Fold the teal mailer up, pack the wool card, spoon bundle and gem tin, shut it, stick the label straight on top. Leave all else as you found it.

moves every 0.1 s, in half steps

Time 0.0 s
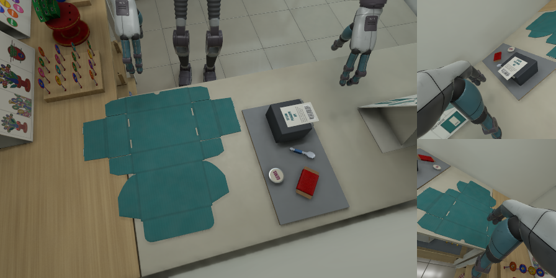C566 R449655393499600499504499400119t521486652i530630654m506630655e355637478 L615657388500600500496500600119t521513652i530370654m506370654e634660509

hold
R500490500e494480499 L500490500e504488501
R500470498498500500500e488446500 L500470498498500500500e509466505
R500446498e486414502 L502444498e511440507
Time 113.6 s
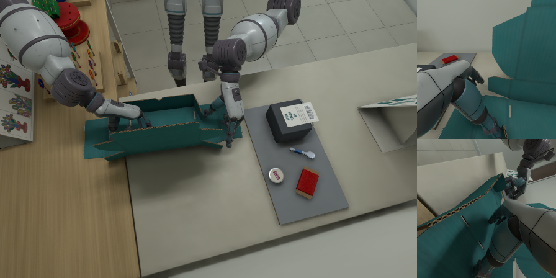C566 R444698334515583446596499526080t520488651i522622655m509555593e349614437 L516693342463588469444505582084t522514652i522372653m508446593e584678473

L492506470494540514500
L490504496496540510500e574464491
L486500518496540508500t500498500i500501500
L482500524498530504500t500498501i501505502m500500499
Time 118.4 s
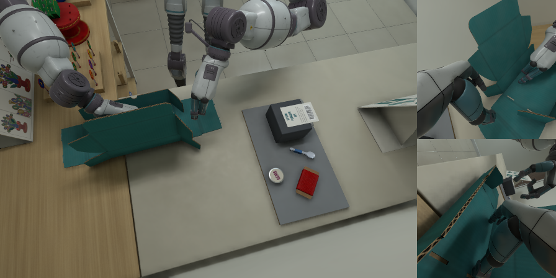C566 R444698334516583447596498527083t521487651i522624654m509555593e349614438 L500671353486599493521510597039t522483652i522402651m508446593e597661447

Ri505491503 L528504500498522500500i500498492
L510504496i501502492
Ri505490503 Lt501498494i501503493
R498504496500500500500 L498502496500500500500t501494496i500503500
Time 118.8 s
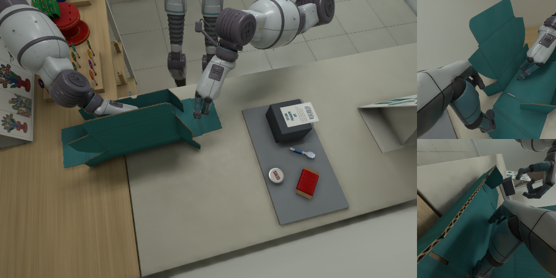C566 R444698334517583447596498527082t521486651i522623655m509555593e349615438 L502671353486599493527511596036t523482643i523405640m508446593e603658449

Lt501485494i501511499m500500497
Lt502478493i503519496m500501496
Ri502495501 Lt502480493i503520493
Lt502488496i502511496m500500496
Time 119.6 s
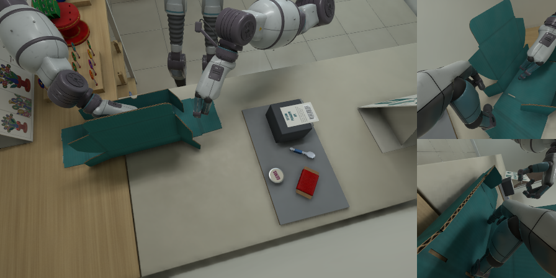C566 R443698334517583447596498527079t524488651i525620655m509555593e349615438 L502671353486599493527511596027t524475635i524408637m508446591e603658449

Ri498498500 L506506504502502500500
Ri498497501 L514510506502508500500
Ri498497500 L528510506500520498500
L542506507498532498500
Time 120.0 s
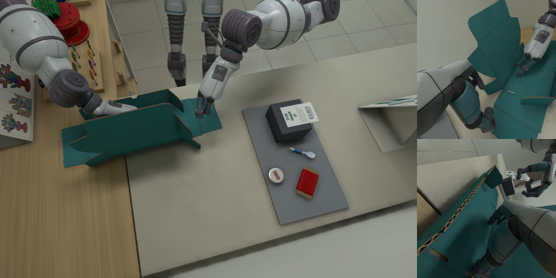C566 R443698334516583446596499527077t524489651i522618655m509555593e349614438 L506672354486599494536511593033t524479638i523405640m508445593e607656450

Ri499498500 L552504509496538498500
Ri500498501 L554504509496540498500
Ri500499500 L552504509496540498500
Ri500499500 L550502507496540498500
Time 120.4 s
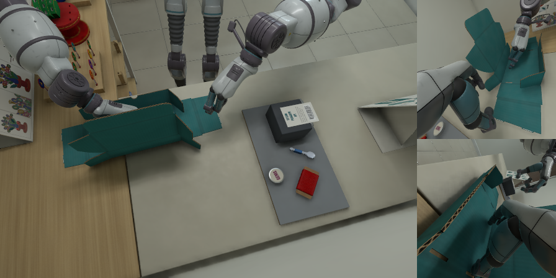C566 R443698334516583446596499527077t524489651i522617655m509555593e349614438 L516672356487599494560512579033t524479638i523405640m508445593e622645453

L550506509496540498500
L550510507496542498500
Ri501498501 L546520507496542498500
L540530505496540498500
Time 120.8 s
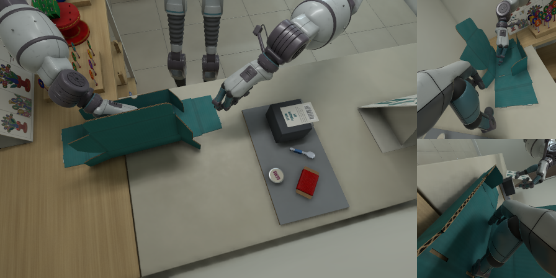C566 R443698334516583446596499527077t523489651i521617656m509555593e349614438 L526675358488599494581513558033t524479638i523405640m508445593e632635455

Ri501499500 L528542504496540498500
Ri501500500 L518548500494540498500
Ri501501500 L510552498496540496500
L508556500496540496500
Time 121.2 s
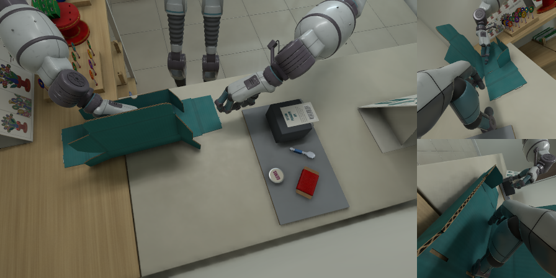C566 R443698334516583446596499527077t523489651i522618656m509555593e349614438 L529684358489599493594513532033t524479638i523405640m508445593e632634454

Ri502501500 L508568500496534496500
L512580500496524498500
L508560500498514498500
Ri502501500 L504526500
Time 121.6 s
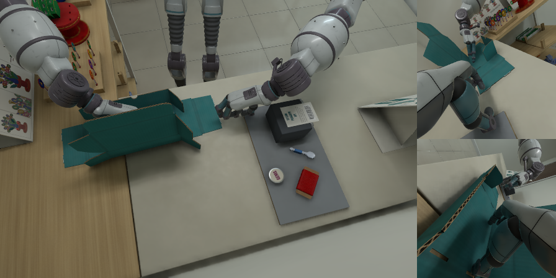C566 R443698334516583446596499527077t523489651i522618655m509555593e349614438 L531697358489599493598512517033t524479638i523405640m508445593e628638453

hold
Ri501501500
hold
Ri501501500
L502500500
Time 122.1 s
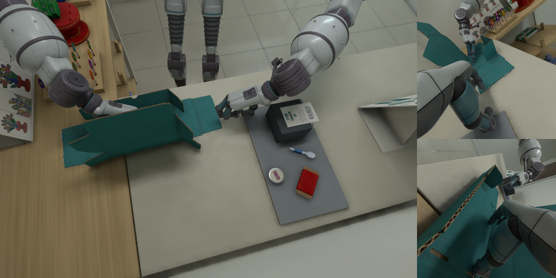C566 R443698334516583446596499527077t523489651i522619655m509555593e349614438 L531697358489599493598512517033t524479638i523405640m508445593e628638453

hold
Ri501501500 L502500502
hold
L500500500
Ri501501500
hold
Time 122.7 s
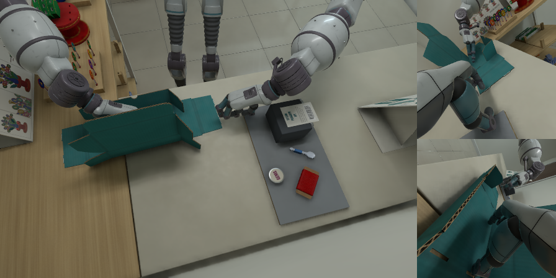C566 R443698334516583446596499527077t523489651i522619655m509555593e349614438 L531696359489599493598512517033t524479638i523405640m508445593e629638453

hold
Ri501502499
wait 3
Ri501500500
Ri501499501
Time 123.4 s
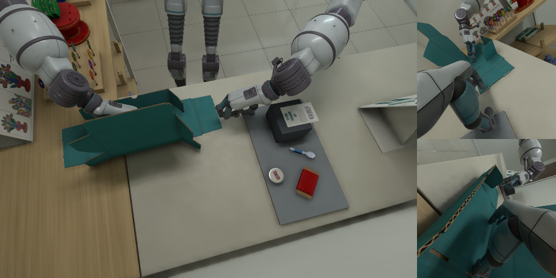C566 R443698334516583446596499527078t523489651i522620654m509555593e349614438 L531696359489599493598512517033t524479638i523405640m508445593e629638453

Ri501498501
Ri501497501
hold
hold
Ri501497501
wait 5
Ri500497500
hold
Ri500498500
Ri501497501
Ri501496501
hold
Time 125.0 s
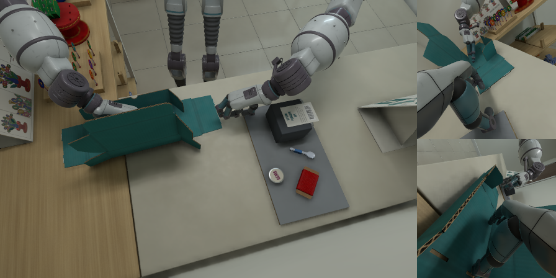C566 R443698334516583446596499527077t523489651i522618655m509555593e349614438 L531696359489599493598512517033t524479638i523405640m508445593e629638453

Ri501497501
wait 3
Ri502499500
hold
Ri502500500
Ri501499501
hold
Ri501499500
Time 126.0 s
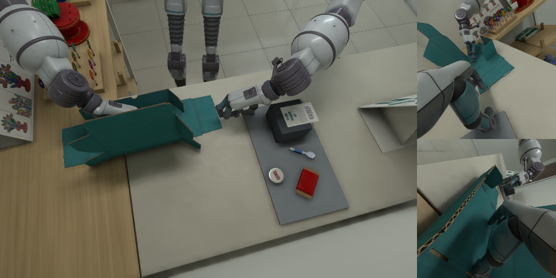C566 R443698334516583446596498527077t523489651i522618656m509555593e349614438 L531696359489599493598512517033t524479638i523405640m508445593e629638453

Ri501500500
Ri501501499
Ri501501500
Ri501502500
Ri501500500
Ri501501500
hold
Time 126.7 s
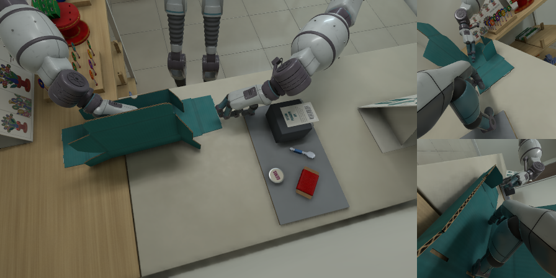C566 R443698334516583446596499527078t523489651i522619655m509555593e349614438 L531697359489599493598512517033t524479638i523405640m508445593e629638453

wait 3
Ri501501500
hold
hold
Ri501502499
hold
hold
Ri501500500
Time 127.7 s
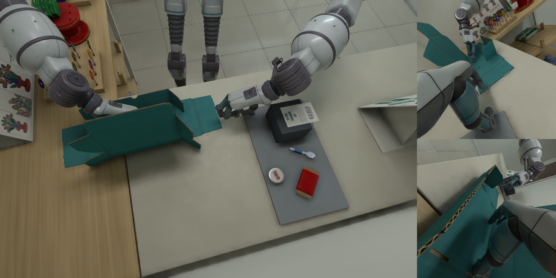C566 R443698334516583446596499527078t523489651i522621654m509555593e349614438 L531696359489599493598512517033t524479638i523405640m508445593e629638453

hold
Ri501499501
Ri501498501
Ri501497501
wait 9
Ri501497501
hold
hold
hold
hold
Ri501498500
hold
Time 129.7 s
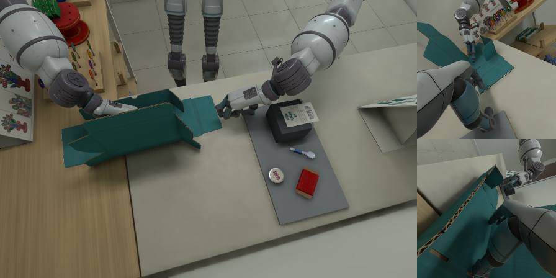C566 R443698334516583446596499527078t523489651i522620655m509555593e349614438 L531696359489599493598512517033t524479638i523405640m508445593e629638453

Ri501499500
hold
Ri501498501
Ri501497501
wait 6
Ri501498500
hold
hold
Ri501497501
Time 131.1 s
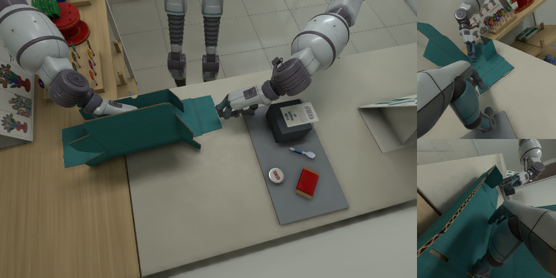C566 R443698334516583446596499527078t523489651i522620655m509555593e349614438 L531696359489599493598512517033t524479638i523405640m508445593e629638453

hold
Ri501495502
Ri501496501
hold
Ri501497500
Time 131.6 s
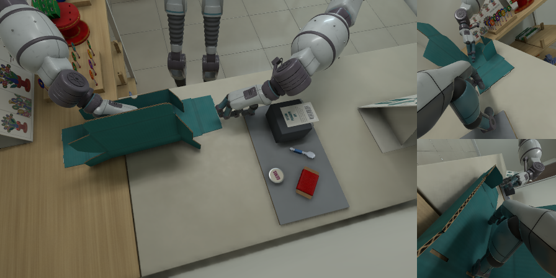C566 R443698334516583446596498527078t523489651i522619655m509555593e349614438 L531696359489599493598512517033t524479638i523405640m508445593e629638453

Ri501498500
hold
Ri501497501
Ri501496501
hold
Ri501497501
hold
hold
hold
hold
Ri501498500
Ri501499500
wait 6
Ri501498501
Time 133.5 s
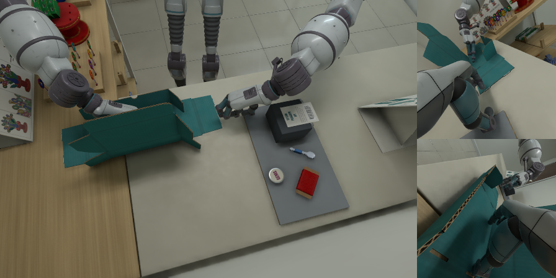C566 R443698334516583446596498527078t523489651i522619655m509555593e349614438 L531697359489599493598512517033t524479638i523405640m508445593e629638453

hold
hold
Ri501499500
hold
Ri501500500
hold
hold
Ri501500500
hold
Ri501501500
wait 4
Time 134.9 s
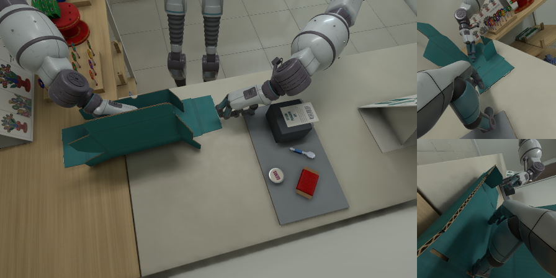C566 R443698334516583446596499527077t523489651i522619655m509555593e349614438 L531696359489599493598512517033t524479638i523405640m508445593e629638453

hold
hold
Ri501502499
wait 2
Ri501500500
Ri501498501
Ri501497501
hold
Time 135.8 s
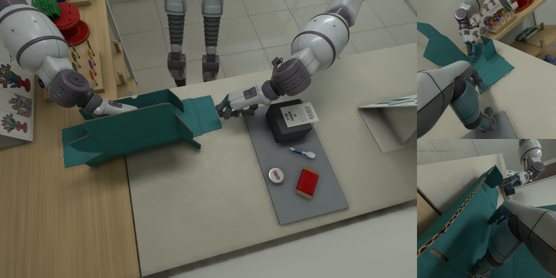C566 R443698334516583446596499527078t523489651i522620655m509555593e349614438 L531696359489599493598512517033t524479638i523405640m508445593e629638453

Ri501498501
hold
hold
hold
hold
hold
Ri501499500
Ri501500500
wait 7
R502504500i501501500
R502486500i500501500
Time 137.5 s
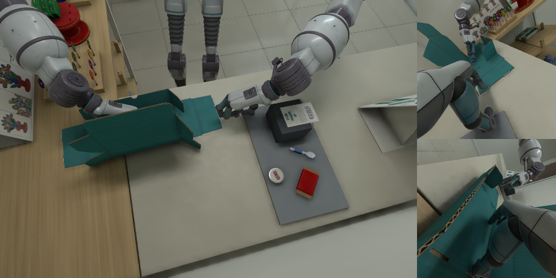C566 R443698334516583447596499527078t523489651i522620655m509555593e349614438 L531697359489599493598512517033t524479638i523405640m508445593e629638453

R498470502504500500500
R482462504516498502500i499505499
R462470507530496506500t498497501i500508498
R450480509540494511500t497496501i500507498e508464466
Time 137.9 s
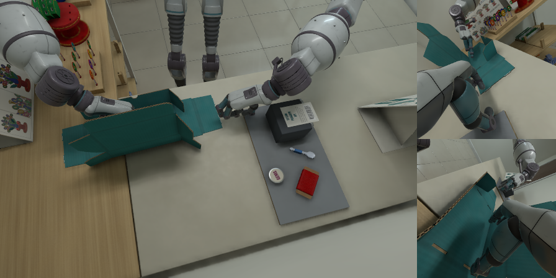C566 R438692335514590458596498529083t524488652i522627654m509555593e348610436 L531696359489599493598512517033t524479638i523405640m508445593e629638453

R448482507542494511500t497497500e515466460
R450482507542494511500e519470460
R452484507540494511500e523478462
R468488506526496508500e518486472
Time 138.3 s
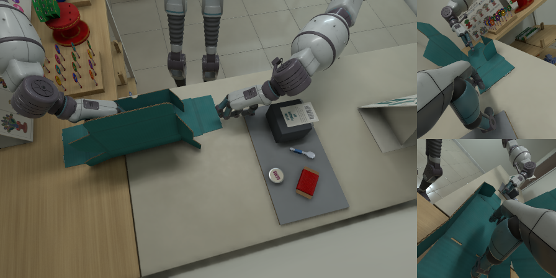C566 R428688338509598484595497532085t522487652i522629653m509555593e351604429 L531696358489599493598512517033t524479638i523405640m508445593e629638453

R488496504512498504500e510494486
R500502502
hold
hold
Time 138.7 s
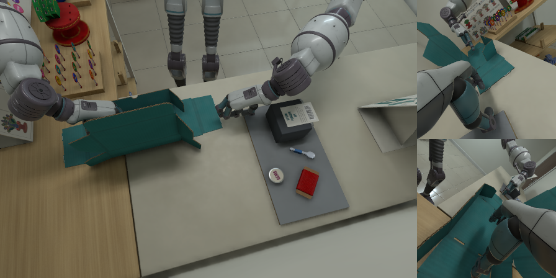C566 R427688338508599486595497532085t522487652i522629653m509555593e352604428 L531697359489599493598512517033t524479638i523405640m508445593e629638453

hold
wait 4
Ri501501500m500500506
Ri504501500m498507529
Ri506501500m497536553
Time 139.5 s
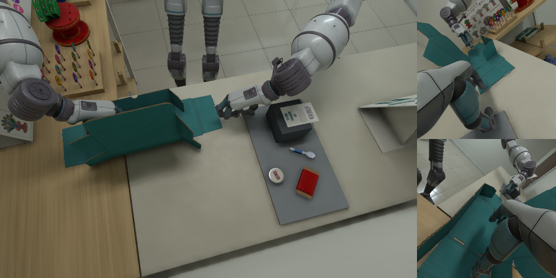C566 R427688338508599486595497532085t522487652i523629653m509555603e352603428 L531697359489599493598512517033t524479638i523405640m508445593e629638453

Ri506501501m495564552
Rm496562530
Rm502534508
Rm502519500
